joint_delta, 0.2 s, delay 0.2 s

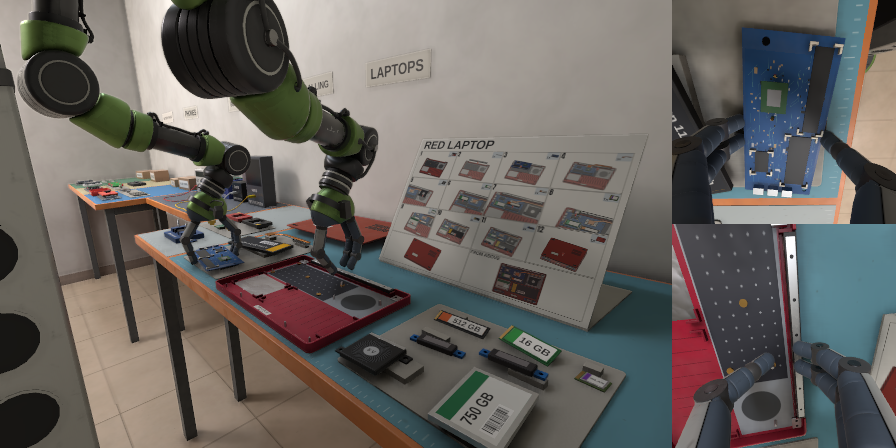R joints -23 1 75 14 -108 25, 374 -72 839, 10 0 -99, 99 -2 10, 20, tips 0 -19 145, 12 18 146, -12 18 147. L joints 6 -17 88 -9 -109 -14, 250 255 819, 2 -1 -100, -99 14 -2, 80, tips 0 48 145, 12 -49 147, -12 -49 146. Torso joints 816. Base. Camera -71 -600 1089, 62 75 -24, 76 -65 -5

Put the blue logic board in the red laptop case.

R506470561481471474551t500475500i500525500m500525500 L489476560507478508485t500487499i500514500m500514500 B500500500
